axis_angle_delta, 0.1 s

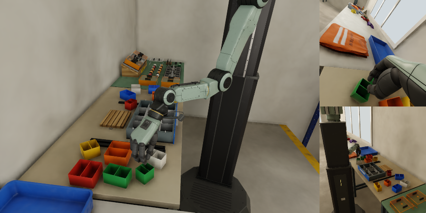R 618 -288 108, 3 -1 -100, 94 -34 3, 8, tips 20 43 148, 31 69 150, 8 70 150, -13 48 79. Base. Camera 1214 -26 653, -85 -30 -43, -35 94 4

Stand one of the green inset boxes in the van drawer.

position: 0.0 -0.1 -2.3; rotation: 0.07 -0.70 -0.71 0.7; gripper: 0.8; thumb: 0.0 0.0 0.0; index: 0.0 0.0 0.0; middle: 0.0 0.0 0.0; ring: 0.0 0.0 0.0
base: 0.0 0.0 0.0
